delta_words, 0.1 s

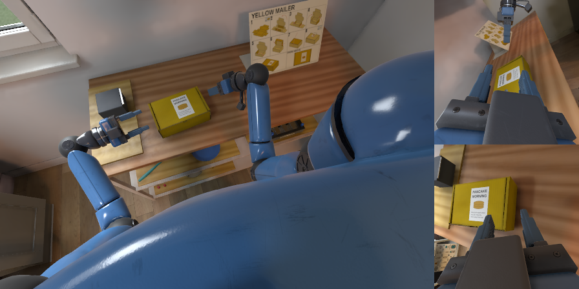R -4 601 525, -59 72 36, 74 30 61, 50. L -272 558 349, 84 12 53, 28 73 -62, 50. Base. Camera 767, 0 91 41, 100 0 0

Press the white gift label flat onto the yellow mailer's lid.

done
